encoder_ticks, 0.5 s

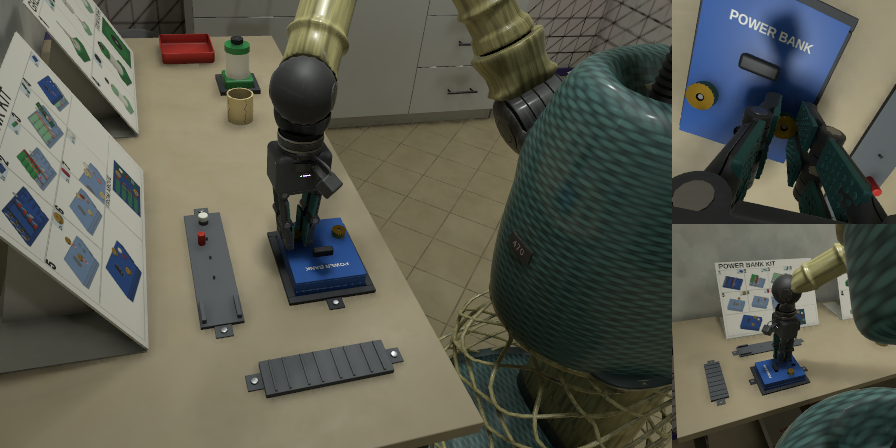R joints 150 25 38 125 -48 -54 146, 558 -86 55, 0 0 -100, 100 8 0, 17. Torso joints 401. Camera 743 566 609, -28 -73 -62, -95 29 9
3752,2336,2483,3475,1501,1437,3709,17,401

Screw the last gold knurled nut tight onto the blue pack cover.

3741,2349,2497,3474,1487,1424,3649,32,400
